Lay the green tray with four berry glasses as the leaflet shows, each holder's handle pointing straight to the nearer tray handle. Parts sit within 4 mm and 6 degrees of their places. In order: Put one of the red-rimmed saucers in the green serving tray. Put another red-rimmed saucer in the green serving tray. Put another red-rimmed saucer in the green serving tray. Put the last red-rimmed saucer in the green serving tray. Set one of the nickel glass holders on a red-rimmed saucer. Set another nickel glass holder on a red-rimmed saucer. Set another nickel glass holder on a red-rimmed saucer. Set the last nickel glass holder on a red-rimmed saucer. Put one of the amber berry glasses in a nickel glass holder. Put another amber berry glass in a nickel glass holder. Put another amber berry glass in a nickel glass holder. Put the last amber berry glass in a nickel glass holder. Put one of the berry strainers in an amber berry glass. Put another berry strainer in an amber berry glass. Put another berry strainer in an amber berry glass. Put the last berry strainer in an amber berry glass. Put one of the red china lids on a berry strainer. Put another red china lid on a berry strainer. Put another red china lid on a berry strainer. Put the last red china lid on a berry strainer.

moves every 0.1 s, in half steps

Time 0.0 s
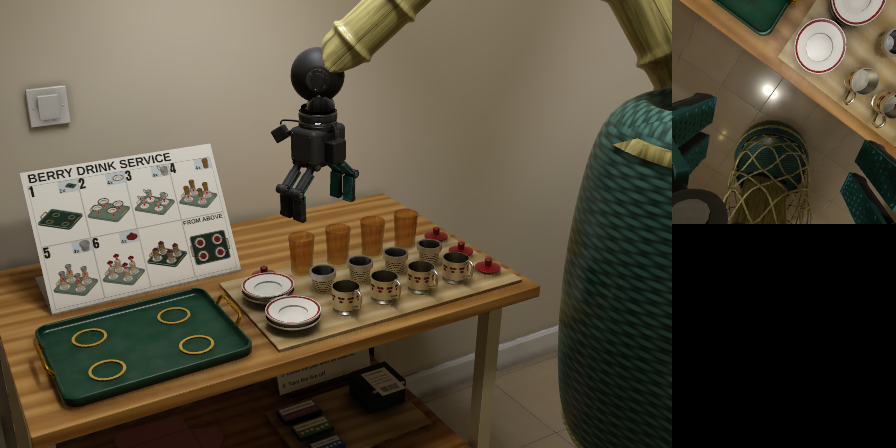C523 R490626564501600500567500575112e583492564

hold
B501500504
B503500515
B505500529
R497502497 B507500543
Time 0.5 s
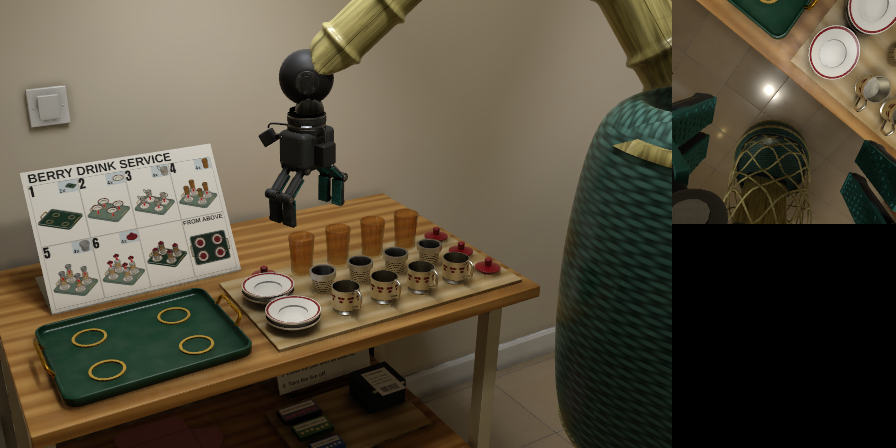C523 R484626557501600500562500578112e579492563

B509500554
R497500497 B510501563
B511501569
B513501572
B513501572
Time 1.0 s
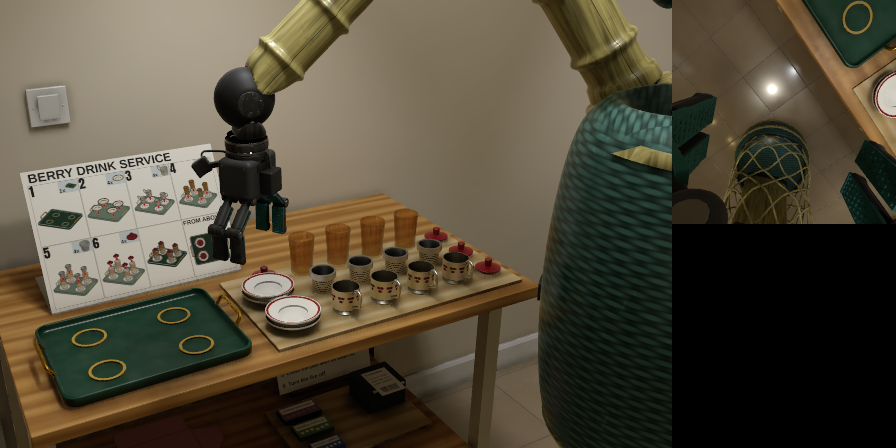C523 R463626523501600500540500592112e554492553

B511501568
B510501562
B509501553
B508500541
B505500527
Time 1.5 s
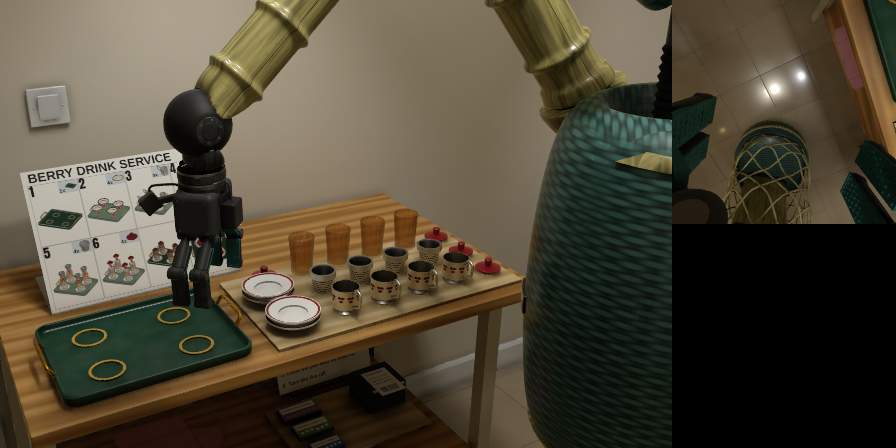C523 R453626495501600501522499597112e535492539

R503498503 B502500513
R505496505
R501498504
hold
hold
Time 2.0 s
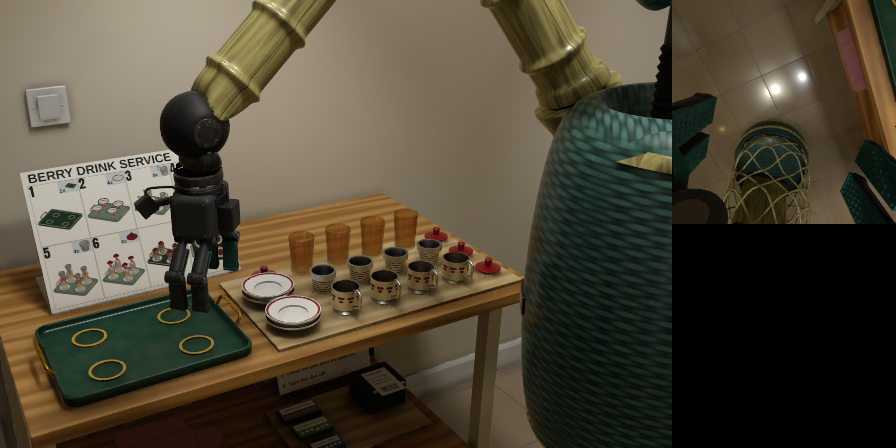C523 R452626492501600500520500598112e533492538

hold
hold
hold
hold
hold
R507510517500502500500
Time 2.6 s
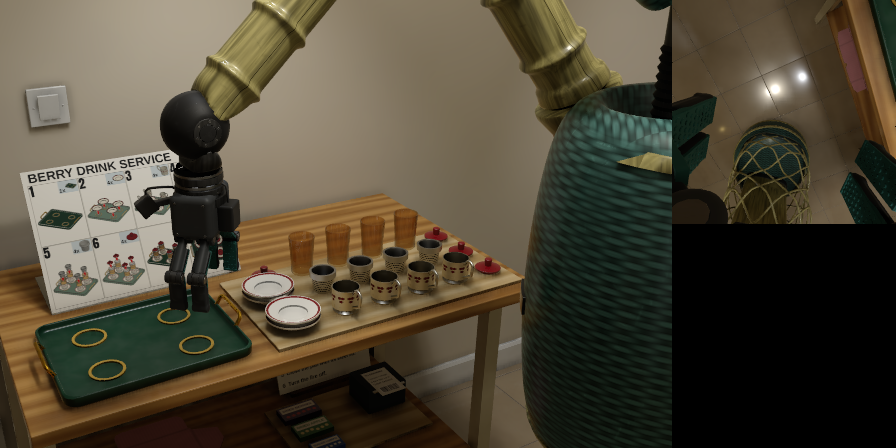C523 R453626492501600500520500598112e534492538

R515524537500506500500
R523536558500510500500
R529544573500512500500
R531550581500514500500
R532552582500514500500
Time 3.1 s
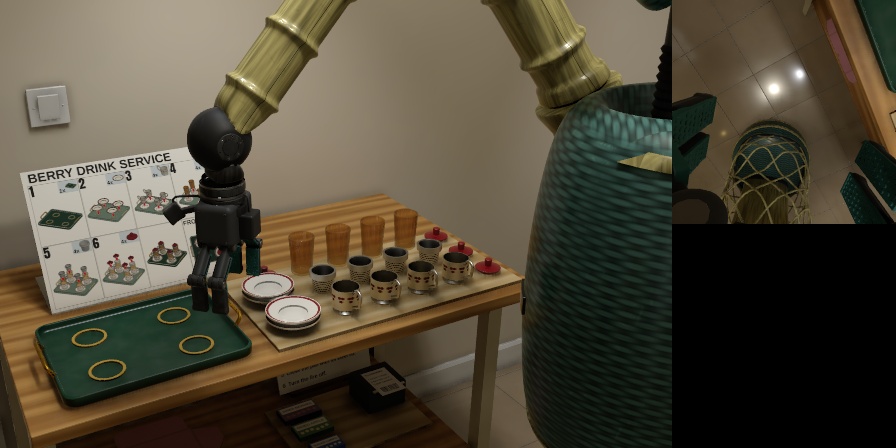C523 R459636508501600500529500596112e534491544

R532552582500514500500e497504532
R534552584501514502500e495506533
R534552584502514501500e494506529
R532550584502514499500e491510527
R532552584502514499500e487512527
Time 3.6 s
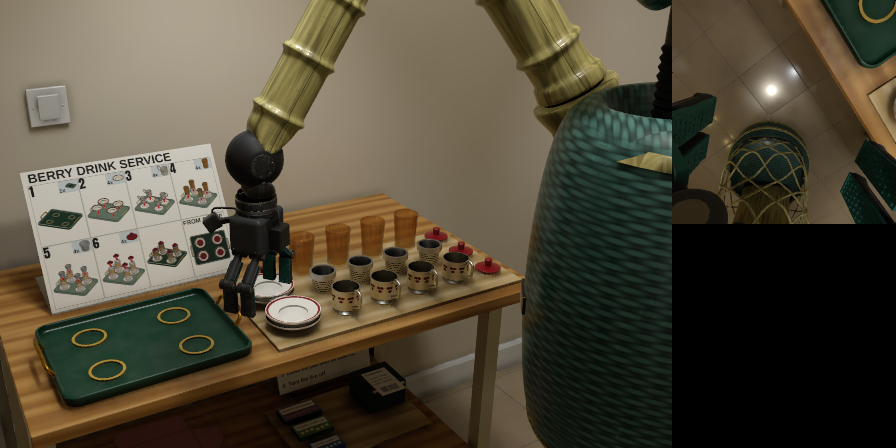C523 R468651531500600500542500591112e532493554

R532552582502514499500
R534552582500514500500
R534552582500514500500
R532552582502514499500
R532552584502514501500
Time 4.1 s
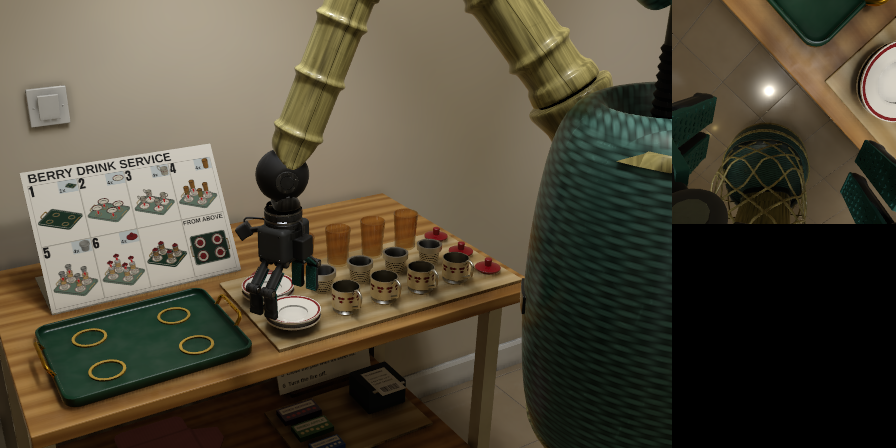C523 R476665555501600499554500584112e527498564

R534552584502514501500
R532550582502514499500
R532552582502514499500
R530548577501512502500
R526538561500510500500
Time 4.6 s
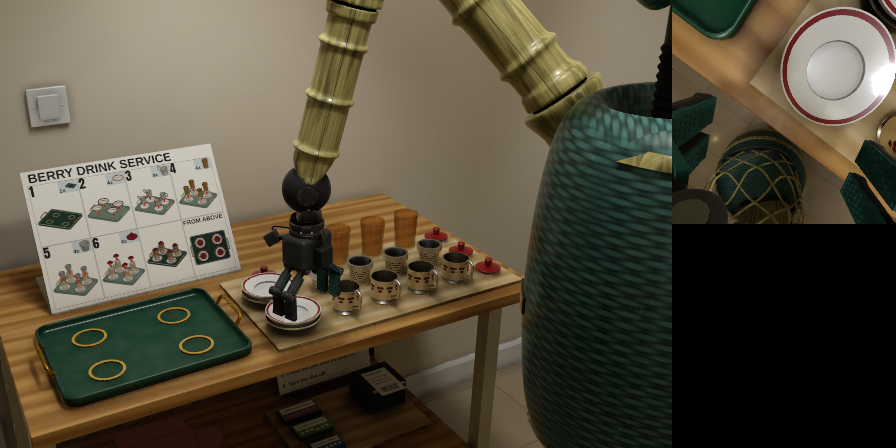C523 R485679577500600499564501577112e522507577

R518526543502508499500
R508514523
hold
hold
hold
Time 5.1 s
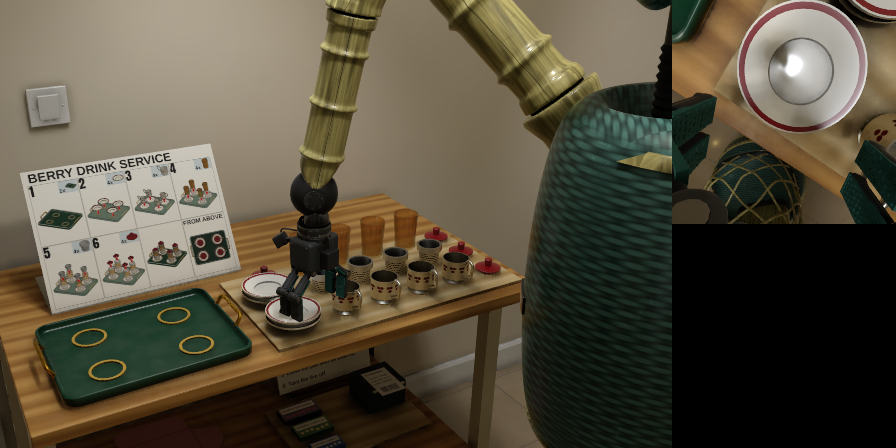C523 R488683583500600500567500574112e521509581

R500500500
R498506501
R497518503
R491528507
R483530513
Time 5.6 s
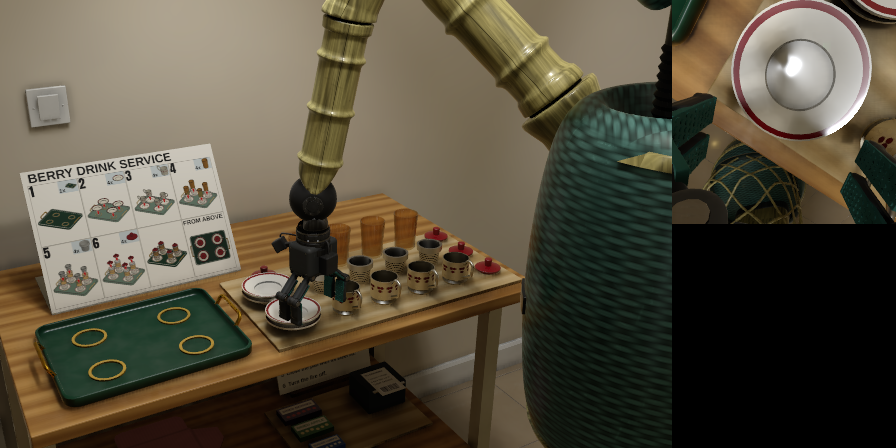C523 R487687584500600500567500574112e518513581

R476526519
R470520525
R468514528
R470508527e499516527
R477502521
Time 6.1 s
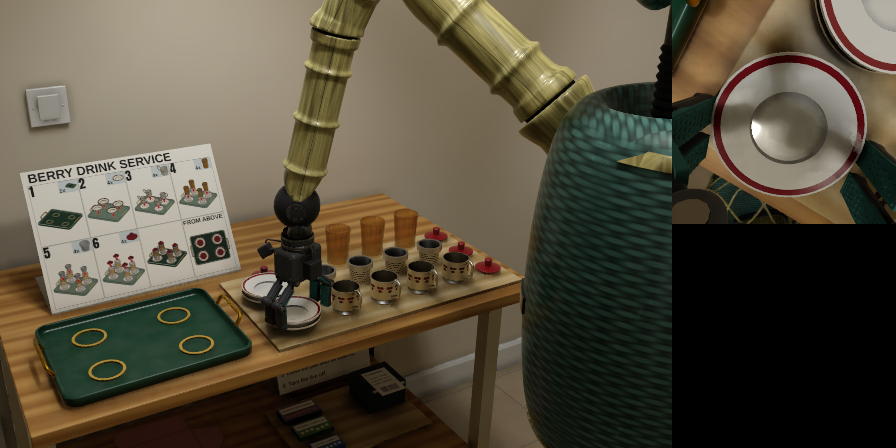C523 R480692590500600500567500574112e515519588

R485500513
R493498506
hold
R500500500
R500500500500500500490
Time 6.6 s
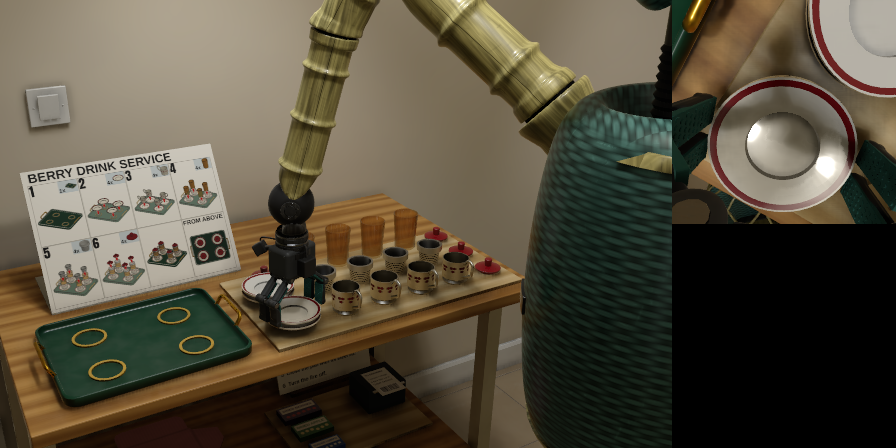C523 R477692593500600500567500574112e515520589

hold
hold
hold
R499500498500500500494
hold
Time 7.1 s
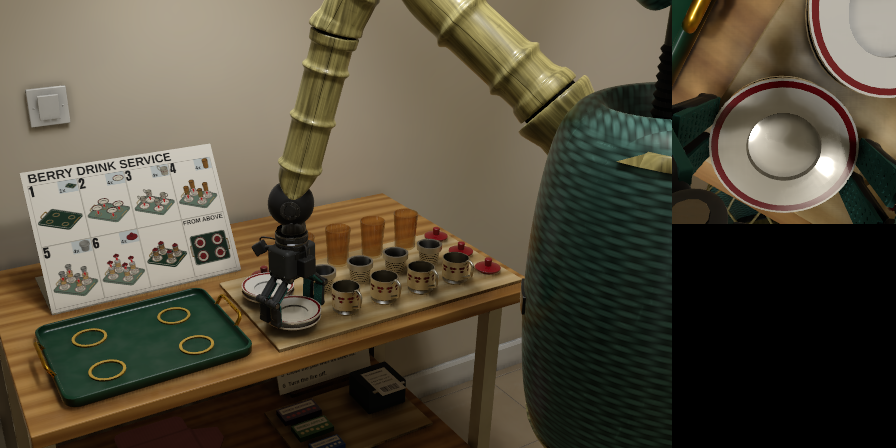C523 R477692593500600500567500574108e515520589

hold
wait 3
R500488500
R500472500
R496450499500502500500
R487436497500506500500
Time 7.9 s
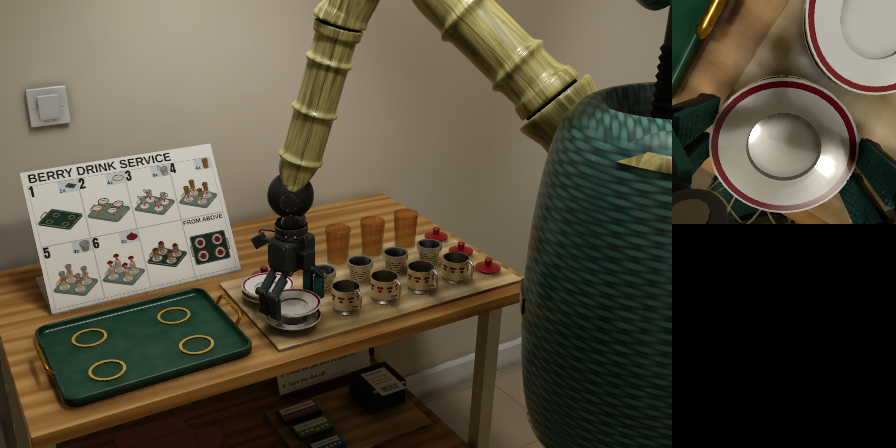C523 R476686593500600500567500574108e519515589

R459440495500512500500
R430454495500520500500
R411474494500526500500
R400490493500530500500e465524479
R396500492500532500500
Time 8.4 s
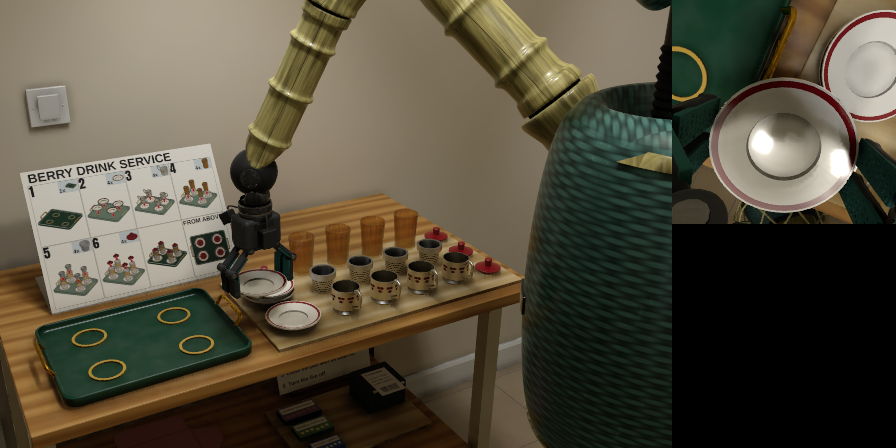C523 R457676591501600500581499559108e518514584

R398508492501530502500
R398512493501530502500
R398512492501532502500
R398514493499532502500
R398514493499530502500e452556476
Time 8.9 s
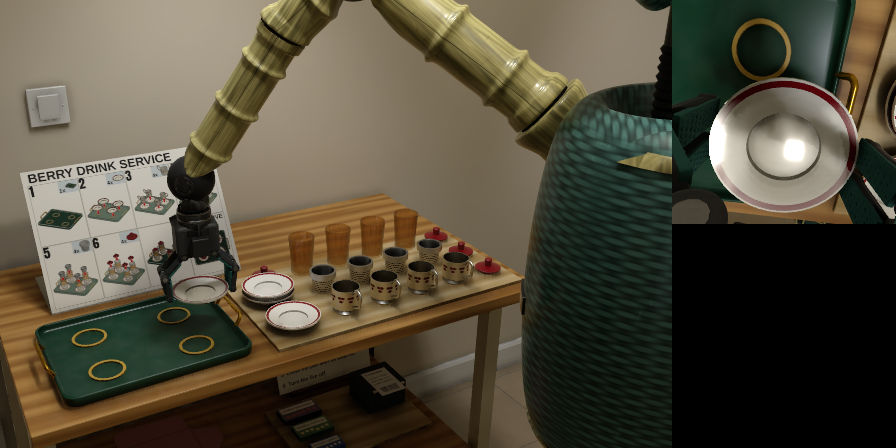C523 R429679589501600500595499532108e503527575

R398514493501530502500e452560476
R400514493501530502500
R402514492501530504500
R407514493501528504500
R424512495501522502500
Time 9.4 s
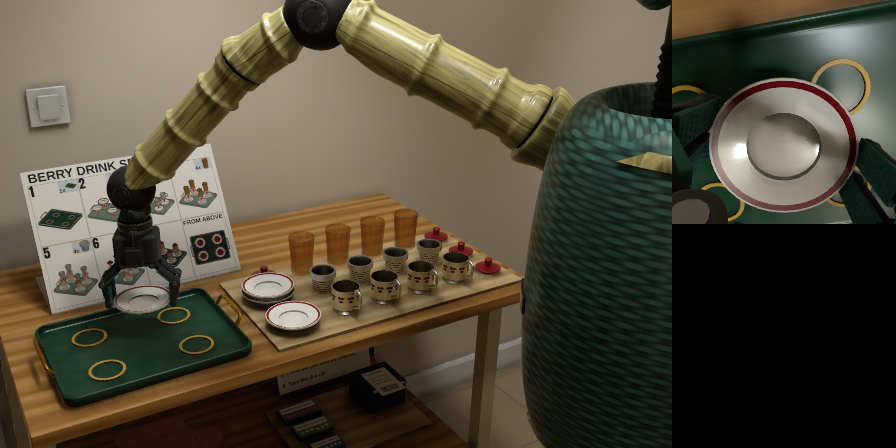C523 R402683587501600500600499504108e490545567

R445508497501516502500
R473502499
R492498500501502502500
hold
hold
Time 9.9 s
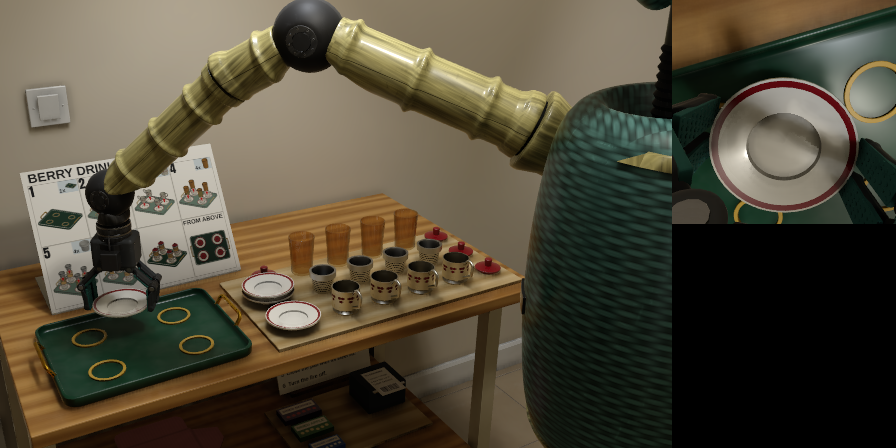C523 R394684586500600500600500497108e487552565

R481502491
R460506482
R445516476
R441522475
R453526480
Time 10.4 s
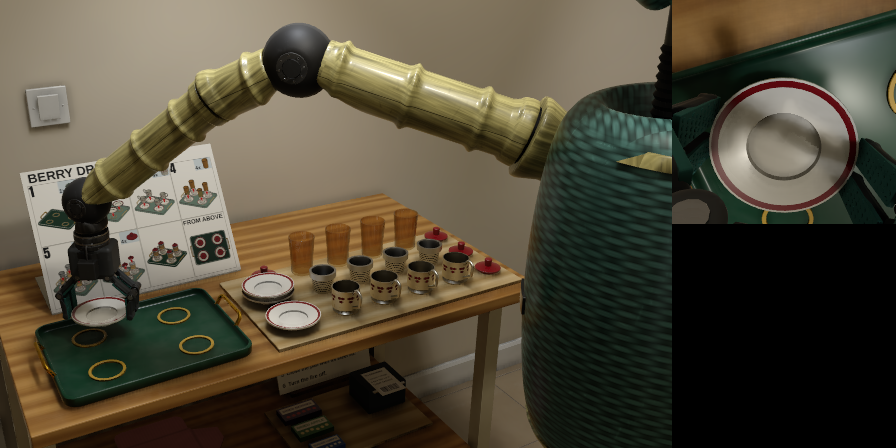C523 R384688582501600500600499497108e482563562

R467528486
R483528492
R493524498
R498516501
R500512500
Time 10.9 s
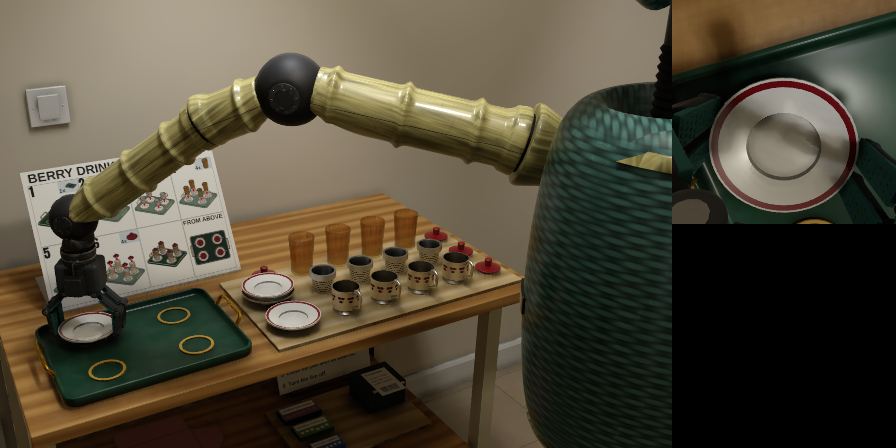C523 R379695580500600500600500497108e479573561

hold
hold
hold
R502500499500500500510
hold
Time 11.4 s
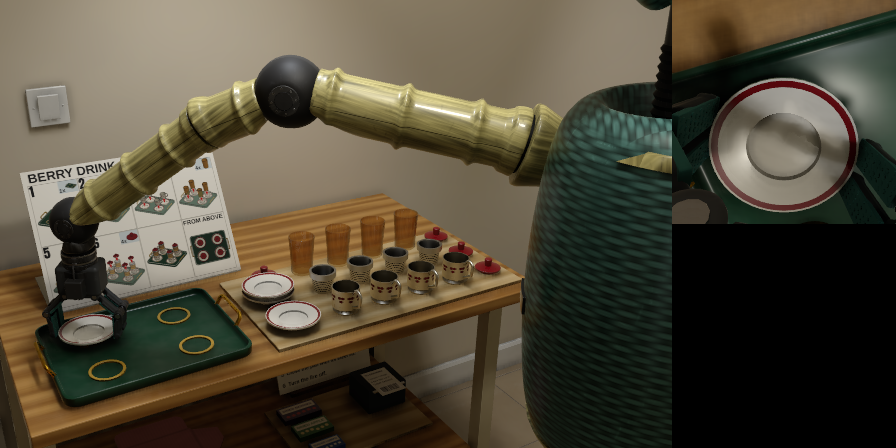C523 R379696580500600500600500497112e479573561

hold
hold
R500492500
R500480500
R506470498
R514466498500498500500
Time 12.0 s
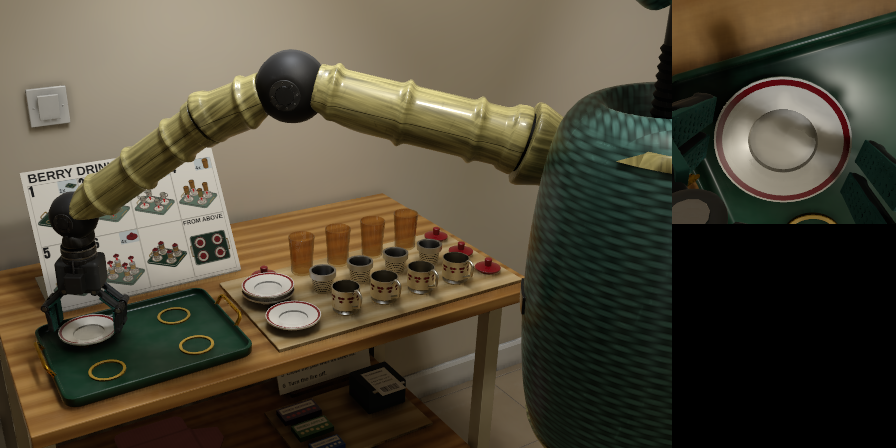C523 R379692580500600500600500497112e480570561

R535466500500494500500
R569472501500488500500
R592478501500482500500e536406517
R600488501500480500500e539414520
R600498501499482498500e536426519
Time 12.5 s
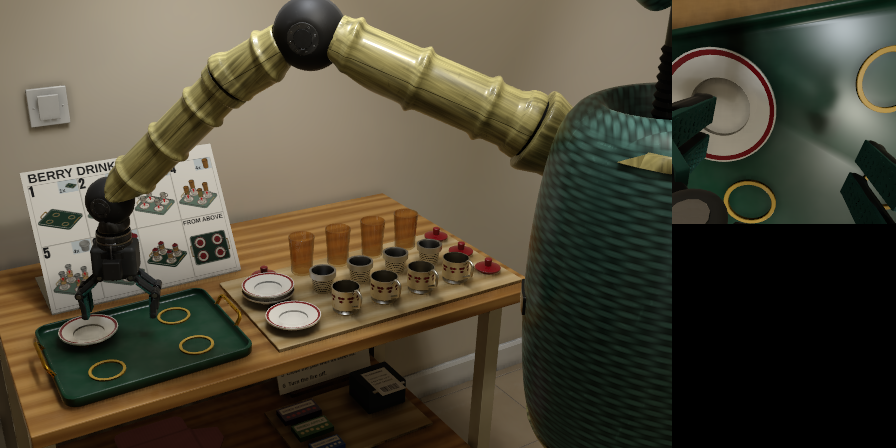C523 R398686580499600500600501509112e488548564

R599502499499482498500e534436517
R601502498501480498500e536440519
R604500500501480498500e537446521
R601500503499482498500e535450521
R601502503499482498500e535454519
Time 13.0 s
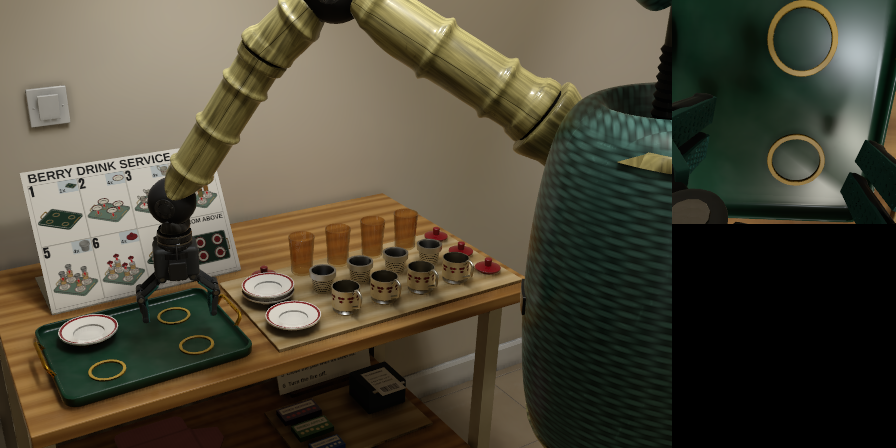C523 R426686580499600500596501527112e498532569

R600502501499482498500e535458519
R600502501499482498500e535462519
R602500500501482498500e533464520
R600500501501482498500e532466518
R600502501499480498500e532468516
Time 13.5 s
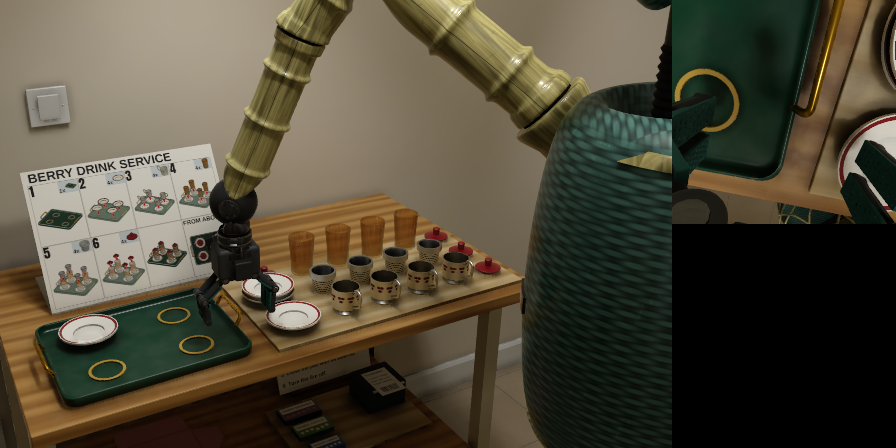C523 R451686581499600500591501542112e508521574

R602502500499480498500e531472514
R598500501499482498500e529474513
R598502501499482498500e526476511
R585500501501484498500e521480509
R566500500501488498500e516486506
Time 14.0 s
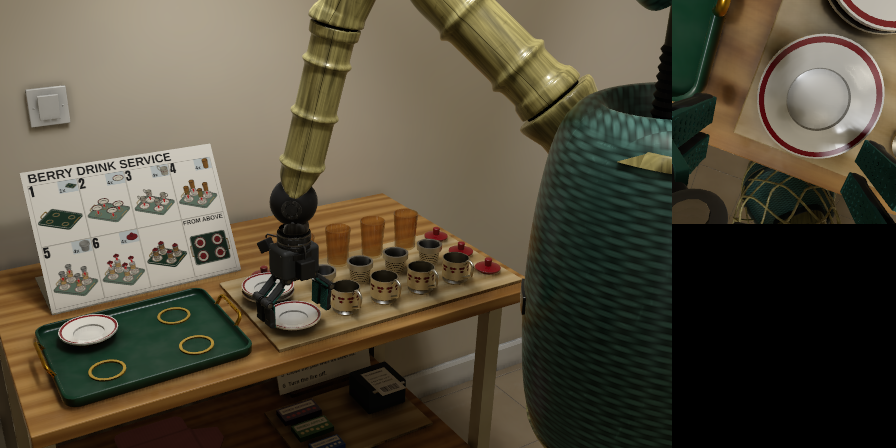C523 R480687582499600500581501559112e515514578

R541500499e509492504
R516502499500498500500e502498501
hold
hold
hold
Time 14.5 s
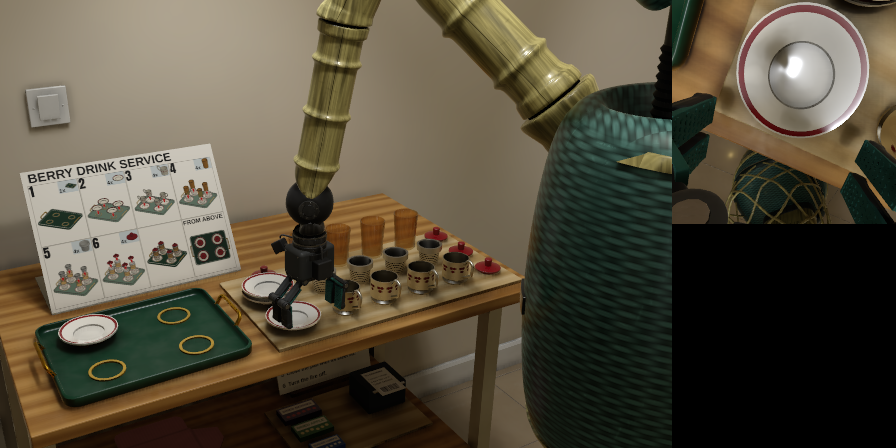C523 R485687582499600500579500561112e517513578

R498510501
R497522503
R493528510
R487524518
R480520526
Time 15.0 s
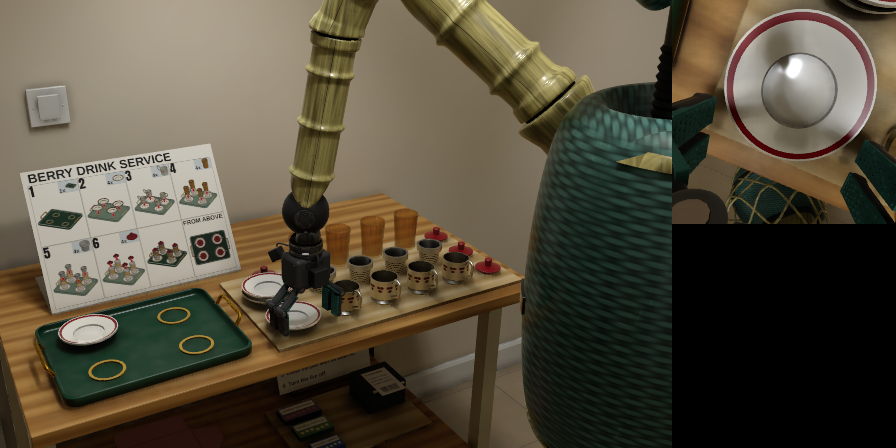C523 R483693585500600500579500561112e513518580

R474516534
R472512535
R477506529
R485500519500500500500
R491498511
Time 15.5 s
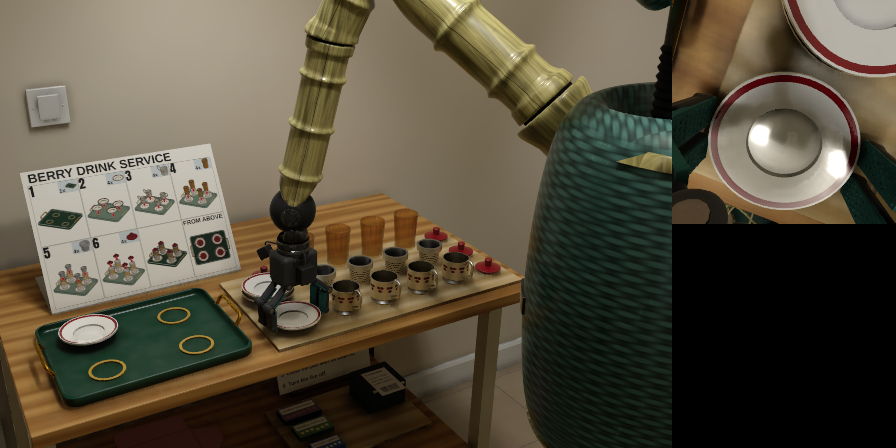C523 R477695592500600500579500561112e512522587

hold
hold
R500500500500500500490
hold
hold
hold
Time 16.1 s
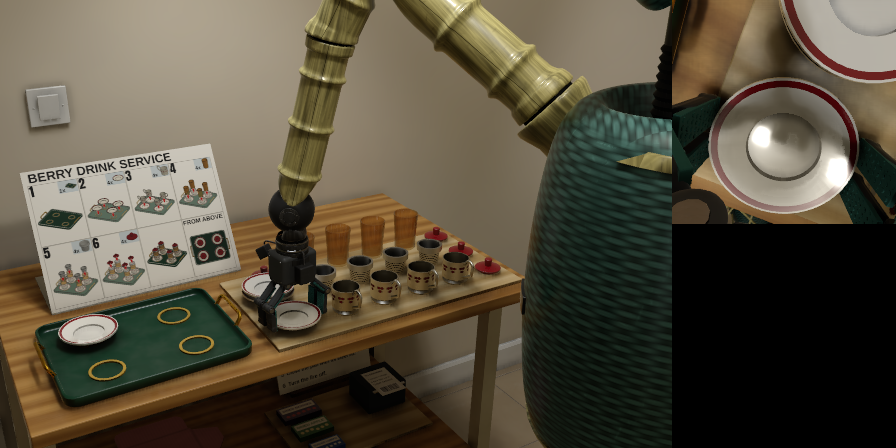C523 R477695593500600500579500561108e512522588

hold
R500500500500500500494
hold
hold
R499486498
R497470497
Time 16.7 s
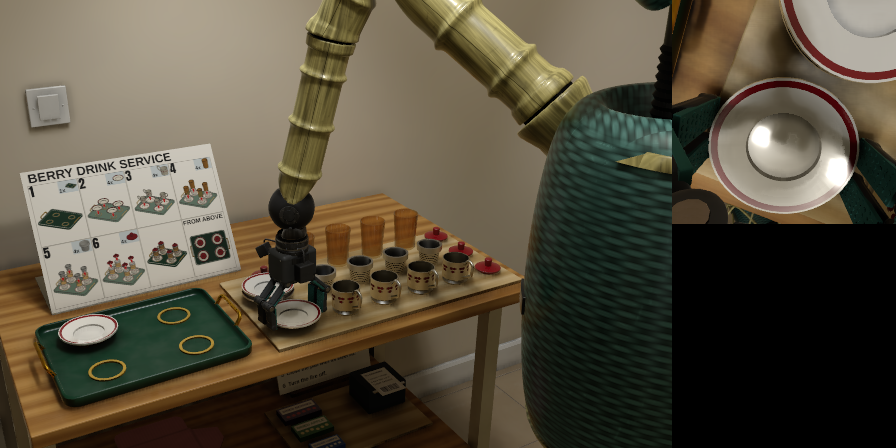C523 R476693593500600500579500561108e513521588

R485448492502502499500
R469436486502506499500
R443440475500510500500
R424456467500514500500
R411474463500516500500
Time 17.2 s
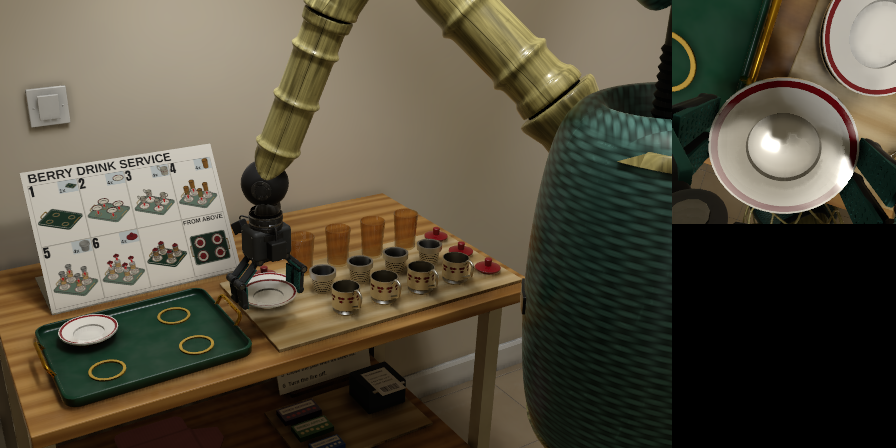C523 R463679587500600501584500554108e517513580

R408490460498516501500
R405500458498516501500
R406508462500516500500e455536465
R408510462501516502500
R408512460501516502500
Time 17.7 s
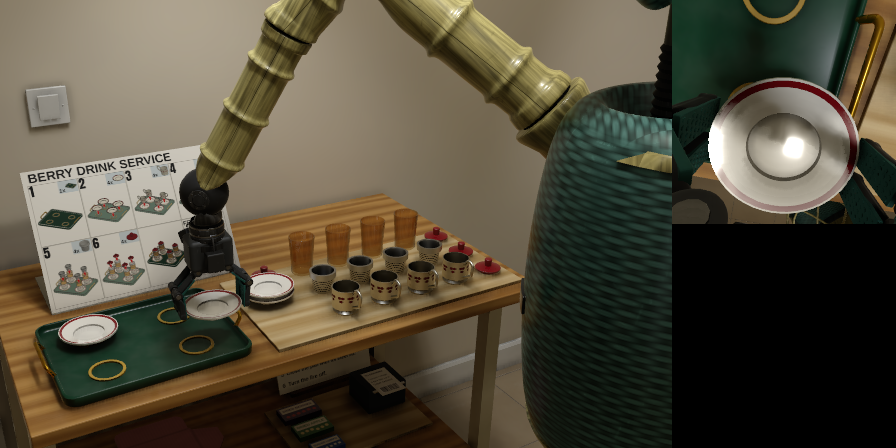C523 R437681575501600500592499540108e505522569

R407512458501518502500
R408512462501518502500
R411512463499516502500
R417510463499514502500
R432508472501512502500
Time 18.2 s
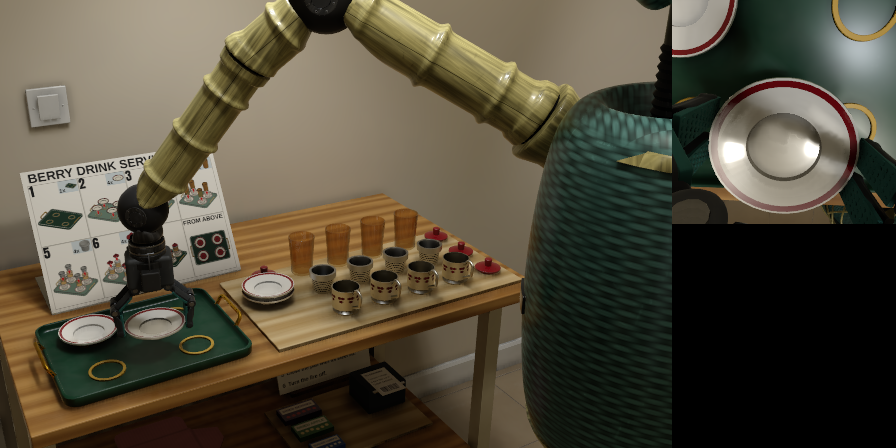C523 R413684565501600500597499525108e493535558

R450506479501508502500
R474502489
hold
hold
hold
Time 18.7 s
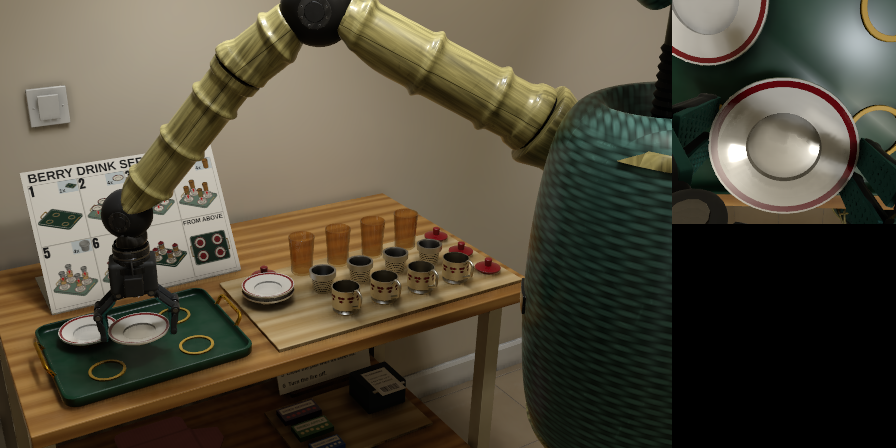C523 R408685563500600500597500523108e491540555

R484504488500502500500
R466510474
R454516463e481538483
R451518458
R457520464
